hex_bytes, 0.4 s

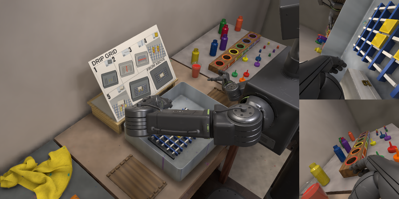R 357 985 1196, -67 34 66, 70 0 71, 81, tips 13 -10 103, 18 89 104, 4 90 106, -10 90 102, -24 88 85. L 59 1001 931, -18 95 26, -72 5 -69, 81, tips 12 18 99, 18 -97 99, 3 -99 100, -10 -99 97, -24 -95 81. Base. Camera 1060, 0 70 71, 100 0 0

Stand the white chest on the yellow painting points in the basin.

8008008008008008000008008008008008008008008008008008008008008008008077FF8718008008000008008367EC8007D77F38067F48048008008008087F67F3800800800
